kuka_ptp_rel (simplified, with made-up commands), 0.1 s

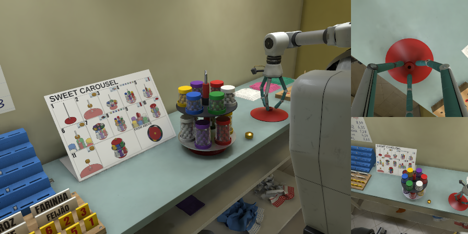R joints 112 75 -120 62 -80 80 -117, 522 -631 41, 0 0 -100, 21 -98 0, 41, tips 0 -26 200, 23 14 199, -24 14 199. Torso joints 285. Base. Camera -68 427 527, 70 -58 -41, -66 -75 -6

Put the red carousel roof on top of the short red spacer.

PTP_REL {A1 -0.14, A2 -0.06, A3 0.02, A4 -0.09, A5 0.06, A6 -0.09, A7 -0.04}
GRIP(32.5)
SET_thumb({thumb_x 0.0, thumb_y 1.5, thumb_z 0.0})
SET_index({index_x -1.2, index_y -0.6, index_z 0.0})
